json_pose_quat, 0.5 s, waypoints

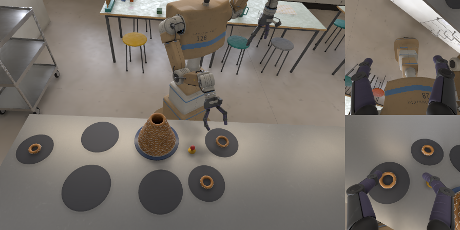R 617 -355 160, 72 -15 -67, -20 -98 0, 87, tips 0 -52 146, 0 51 147. L 398 71 412, 1 0 -100, 0 -100 0, 126, tips 0 75 146, 0 -74 147. Base. Camera 971 -956 994, -49 41 -77, 56 82 8
{"right": {"position": [0.617, -0.355, 0.160], "rotation": [0.040, 0.910, -0.093, 0.402], "gripper": 0.087, "thumb": [0.000, -0.052, 0.146], "index": [0.000, 0.051, 0.147]}, "left": {"position": [0.398, 0.071, 0.412], "rotation": [0.001, 1.000, 0.000, 0.006], "gripper": 0.126, "thumb": [0.000, 0.075, 0.146], "index": [0.000, -0.074, 0.147]}, "base": [0.000, 0.000, 0.000]}

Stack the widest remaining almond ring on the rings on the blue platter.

{"right": {"position": [0.654, -0.299, 0.063], "rotation": [0.006, 0.914, -0.019, 0.405], "gripper": 0.088, "index": [0.000, 0.052, 0.147]}}
